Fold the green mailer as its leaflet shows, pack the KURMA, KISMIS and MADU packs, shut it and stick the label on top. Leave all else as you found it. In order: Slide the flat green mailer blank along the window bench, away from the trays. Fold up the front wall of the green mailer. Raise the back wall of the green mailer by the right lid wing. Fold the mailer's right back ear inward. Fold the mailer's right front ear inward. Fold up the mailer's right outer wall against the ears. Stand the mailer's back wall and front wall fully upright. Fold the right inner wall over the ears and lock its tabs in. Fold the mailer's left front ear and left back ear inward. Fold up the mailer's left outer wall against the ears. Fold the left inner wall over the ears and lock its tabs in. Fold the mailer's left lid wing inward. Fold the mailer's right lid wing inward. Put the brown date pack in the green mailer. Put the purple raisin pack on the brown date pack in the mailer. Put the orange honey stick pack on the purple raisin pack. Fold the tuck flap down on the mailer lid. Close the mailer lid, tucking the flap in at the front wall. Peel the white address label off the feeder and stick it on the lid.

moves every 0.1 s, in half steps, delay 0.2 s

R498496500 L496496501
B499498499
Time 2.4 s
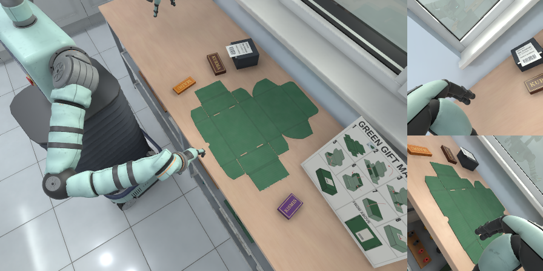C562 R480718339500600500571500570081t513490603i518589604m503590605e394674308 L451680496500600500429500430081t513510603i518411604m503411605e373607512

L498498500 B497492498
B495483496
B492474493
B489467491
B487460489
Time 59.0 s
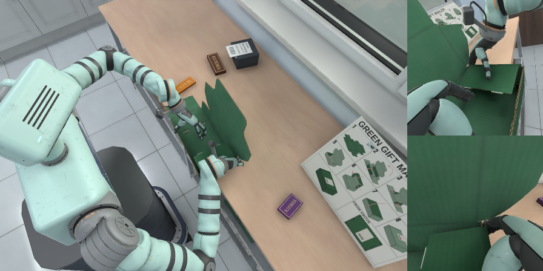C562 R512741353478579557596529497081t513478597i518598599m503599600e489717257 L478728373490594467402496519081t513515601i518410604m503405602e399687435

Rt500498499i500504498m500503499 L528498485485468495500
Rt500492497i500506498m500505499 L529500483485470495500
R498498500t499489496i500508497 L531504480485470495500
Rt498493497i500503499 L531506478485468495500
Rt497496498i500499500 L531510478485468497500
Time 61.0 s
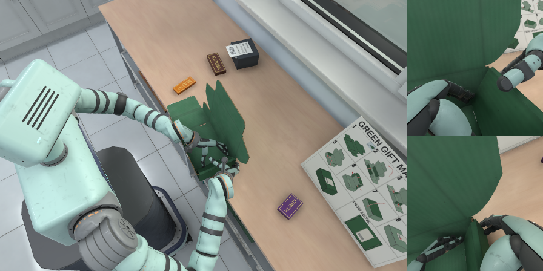C562 R509737348459545579578563504081t513480598i520604596m503600599e483718244 L503748354531577444413500452081t511517600i517409604m503408604e405720405

R492498503i499493503 L504496489i501496497m501497499
R490498510503496504500i499493503 L506494487i501496496
R490498512503496504500i499493503 L508492486t503499500m501496499
R490500512503496504500i499493503 L509492484i502497496
R486502515503496504500i499492503m500498501 L509492482
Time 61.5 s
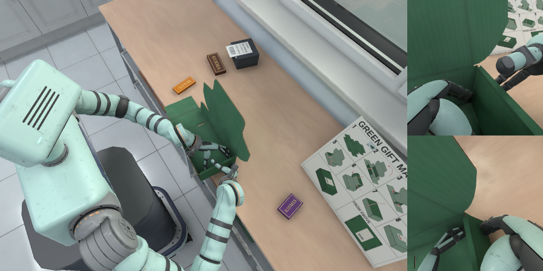C562 R508736347449530581564576512081t513481599i518600598m503600600e483717242 L505749351531577444413500451081t511515601i517407603m503407603e406720402

R484500515505496503500m500497501 L509492482500502498500t505500500m501496498e517492495
R484500515505494505500i498491504m500496502 L511490482t503494502i504498499m501501500
R489502516503492506500i498490504 L510490486500502498500t502484504i504504502m501505501
R491502516503490506500m499494503 L510492490498498498500t502472505i505512505m501509502
R493500518503488506500i498488505m499493503 L511492494498498498500t503463502i505519506m502513502
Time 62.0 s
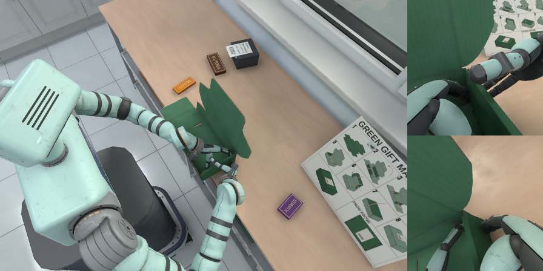C562 R508736349448528581563576514081t513481599i518601597m504603598e483717243 L507748348531577445413500450081t510514601i512404598m502406603e409720400

R493500519505488505500m499492504 L511494494500498498500
R491500518505490503500i499489505 L508496490500500498500t505483500i506512504m502507501
R489500516i500489505m502493504 Lt505502502i506505503m502500501
R486500515505492505500m502493504 L504496487t505513501i506499501m502496500
Rm503493503 Lt505518500i506497500m502494500
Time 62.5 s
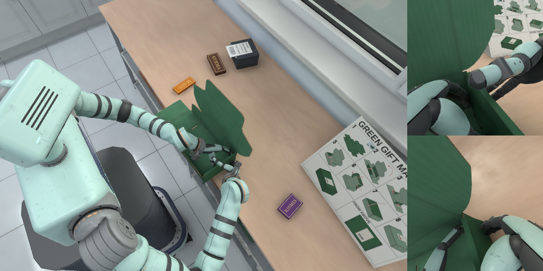C562 R509737349445529578563576516081t513480598i516599598m501600599e486716245 L509748350535577447417500445054t508482604i511412601m502418605e409721397

Rt500499499i501491503m503494502 Lt505521498i505500502m502492498
R482500513504488499500t500498499i500492503m503495502 L502496487t504517498i505501502m502493498
R481504509502478489500i500493503 L500496488t504515497i506499502m502492498
R481506505501472482500t500498499m502495502 L498498490t503514496i506497500m502492498
R482506501500470480500t500499499 L498498490t503512496i506497499m502493498
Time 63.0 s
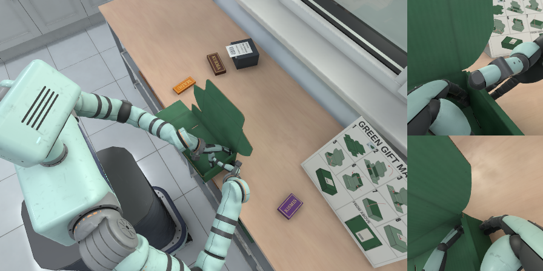C562 R509737349443530577564575517081t513480598i518599598m503600599e486716245 L509748349535577447417500445078t509501604i510409601m501413604e409721397

R482508501498470480500m502495501 L499498492t503510496i507498500m502494498
R482508501496472478500 L497498492t503507497i508498500m503494498
R480506500496472478500m501497500 L497500494t502505498i509499501
R479506498496472480500i500490504m500499500 L499500494i510500501m503495498
R484510501499476482500 L499502496t501501499i510501501m503496498
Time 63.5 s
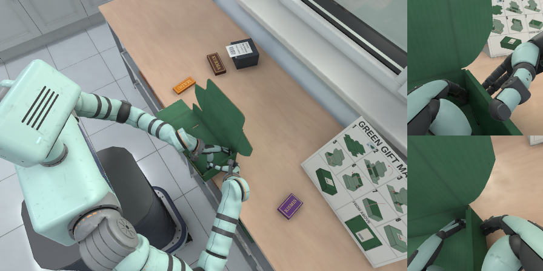C562 R508739347437546562574561530081t513479597i518601597m505598600e488714245 L508748349535577447416500445081t513518599i511404599m502406602e408722397

R489514504503484485500i501487505m499500500 L501502496t501500500i510502501
R491518506506490487500m500501500 L500502498t501499500i510502501
R491518508506492489500i503487505m499503499 L498500500t500494503i505506503m499501501
R493516507504496489500i503488505 L496498503t499483506i502512505m498506502
R495516505502502487500i504489505 L495498505t500473506i501520506m498510502
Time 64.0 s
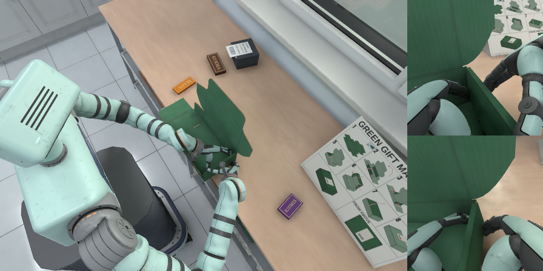C562 R507742346439558554579546540081t514478597i515601597m504597600e487715244 L507749349535577447416501445081t514520598i516403599m505404601e408722397

R494514503501504486500i504490505 L494498503t500474504i501519505m499510501
R494514501501506484500t488503502i503493504m500501500 Lt500511496i502499500m500495499
R496512499502504487500t486503502i503496502
R496510501501502492500i502498501 L495498497i502497499
Rt483503503i502500500
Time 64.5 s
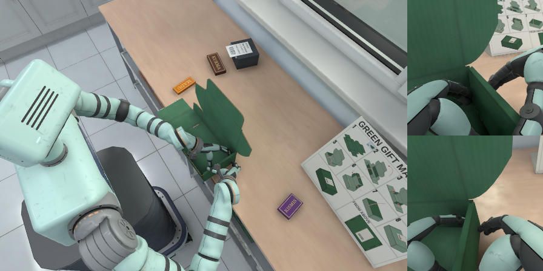C562 R507744346448563558585536538081t526476595i518593601m503600599e482718242 L507749351535577446416501446074t513496605i517406601m503412603e407722399

Rt481504503i501502499
R496502503498500500500i501503499 Li502501501
R494488501494504509500t478505502i500504498 Li502502501
R494478499493508516500t479505501i500504498 Lm499498499
R492470499491508518500t480504499i500504498
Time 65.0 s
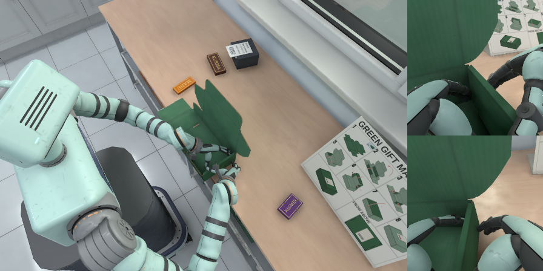C562 R507744345448563558586537536081t523477597i519594600m503601599e482718242 L506749350534577446415500447081t513516600i518403600m504405602e407722399

R493472497494506511500t486503498
R496484499497502505500t502498499i499502499 Li500502501m499497499
Rt512496500 Li500503501
Rt513496501i499500500
Rt509498500
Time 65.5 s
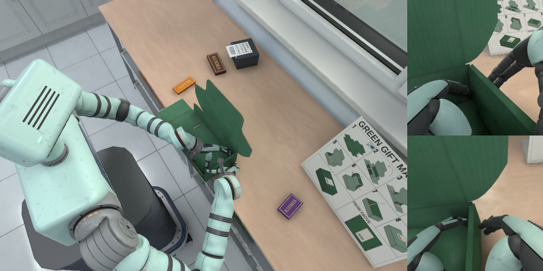C562 R506739345444560557582551528081t499482597i519600598m503601599e487714244 L506749350534577446415500447081t513516600i518403600m503405602e407722399

Li500503501m500497499
hold
Li500504501
hold
Li500504502m500496499
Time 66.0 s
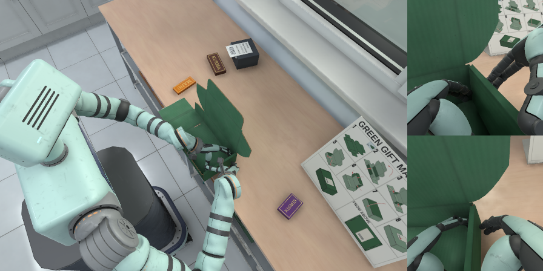C562 R506739345443560557582551528081t513479597i518600598m503601599e487714244 L506749350534577446415500447081t513516600i518404600m503405602e407722399

hold
Lm500496498
hold
Rt500501501i500499501m500498501 L496496501t500502500i500502501m500495498
R497488496499492492500t500506503i500493504m500493504 L479480520t500507496i500496497m500489493
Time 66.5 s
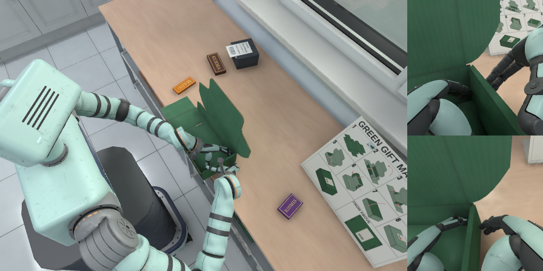C562 R506739345443560557582550528081t513479597i518600598m503601599e487714244 L506749350534577446415500447081t513516600i518404600m503404602e407722399

R498476490499480484500t500510506i500490506m500491505 L457456546t498512493i500488491m500483487
R496470489498474480500t500510504i500493503m500496501 L445444558t498512491i500486488m500482485e456482563
R496468489496474478500t500499499i500498501m500498501 L442444561t500508493i500489492m500493494e455476565
R498468488496474476500t500501500i500497501m500496502 L440446563498496498500t501504495i500495496m501500500e445480557
R498470488496472478500t500502501m500497502 L439450566493488495500i500499500m500503503e433484546
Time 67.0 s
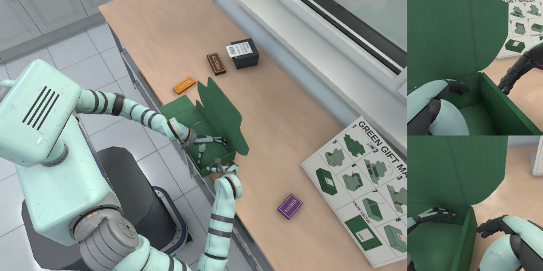C562 R506735343443566549582542538081t513487602i518592603m503593603e490711242 L499742358534577446415501447081t512527594i518394593m503389591e400720407

R498470488496472478500t500501501m500497502 L439454568491484494500
R496470491498474478500t500503502i500499501m500501500 L439456570491482494500m500501501
R493474495498474478500t500516503i500490503m500494501 L440464572491482494500
R494478499496474478500t500502501i500500501m500499501e512490508 L438476574493486493500
R491480508496474478500i500501500m500497501 L436488576493488495500
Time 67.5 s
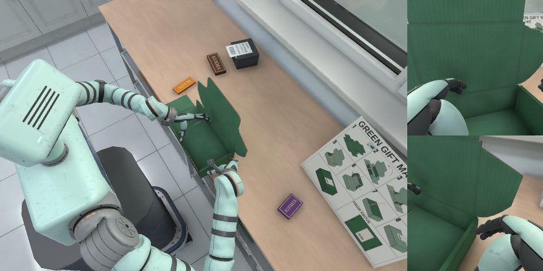C562 R506728339449579533577526558081t513488602i518589604m504591605e495705240 L482729377544572446422501437081t513531589i518390590m503389591e380715419

R488482514496474478500m500502500 L437496578493488495500
R484490525496474478500 L439504578495490495500
R482498536496472478500 L440508576497490496500e417444513
R481502542496472478500 L451530568497492496500
R477502545498474480500 L464558559498496498500
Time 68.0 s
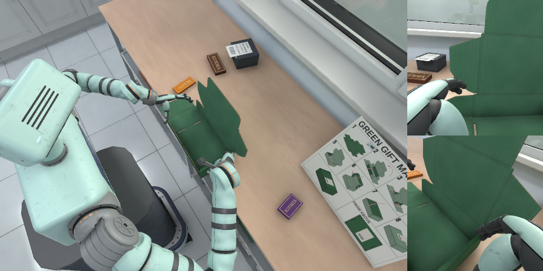C562 R503724342460590518564513576081t513490603i518589604m504589605e499703245 L465726398554566447430500429081t513531589i518390590m504389591e354704425

R477504545498474478500 L476576547
R481506544498474478500 L486584535500498500500
R483510542498474478500 L497564515
R482520538498474478500 L503526495
R489544530498476480500e484526533 L507506484
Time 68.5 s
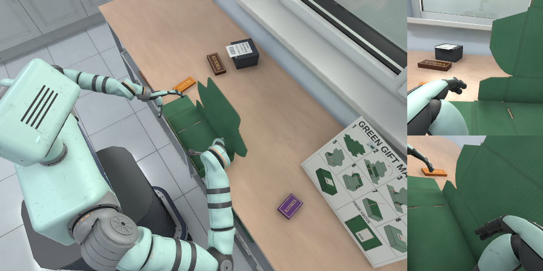C562 R499726354477597507544504590081t513490603i518589604m504589605e501704259 L456743414557564448433500426081t513531589i518390590m504389591e344700424

R498572525497478482500 L509502482
R502588520497478482500 L509500482
R505592517499480482500 L509500482
R504570509500486488500 L507502484
R500536502 L507502484
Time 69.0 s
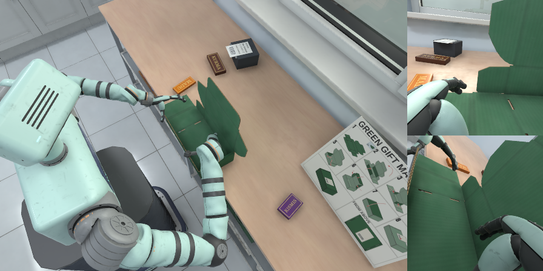C562 R497742363495600501522501598081t513490603i518589604m504589605e497710267 L458747411557564449433500426081t513531589i518390590m504389591e345705421

R500520498 L507502482
R499516496 L509502482
R499514496 L522502496
L539500515
L547500524
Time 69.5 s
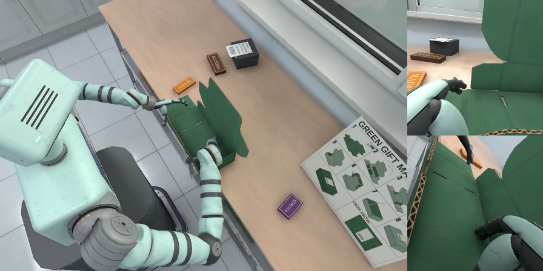C562 R498753365501600501516498599081t513490603i518589604m503590604e494714268 L461749407557564449433500426081t513531589i518390590m504389591e347710418

L549498526
Rm500499502 L541496515500508500500t500501499
L531496501500520500500
L523496492500530500500t501501499
L518496487500534500500
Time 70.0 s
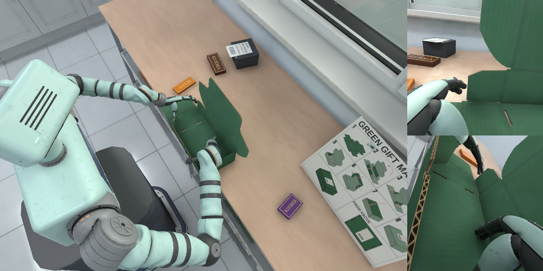C562 R498753365501600502516498599081t513489603i518589604m503590604e493714268 L472749412556564447431500428081t512531589i518390590m504389591e359709423

L511496492500524500500
Rm501500502 L505496495i502502501
hold
Li503503502
Rt501502501m502500502 Lm500502501
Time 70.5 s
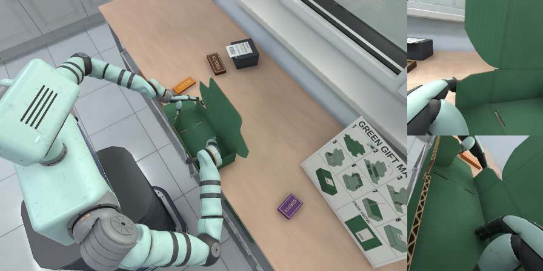C562 R498753365501600503516497599081t513489603i518589604m503589605e493714268 L476749411544564436418500443081t513532588i516389589m504389591e370694435

L499498492502504502500i502508507m500508506
L492496489502506502500i501512510m500513509
Rm502501501 L488496488500506500500m500512509
L486498488500508500500i501497497m500512508
L486498490500508502500m500512506
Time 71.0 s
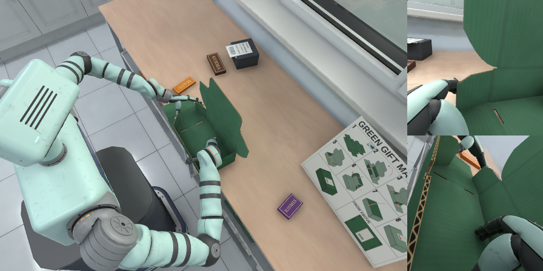C562 R498753365501600503516497599081t513489603i518589604m503589606e493714267 L475749410543564436417500445081t513532588i517394594m504396596e370693436

Rt500501500 L488496492500506502500m500512504
L492496489500506500500t500495504i500509506m500501499
L494496487
Rt499501500 L498496486500502500500
Rm501500500 L503496485t500497503i500505503
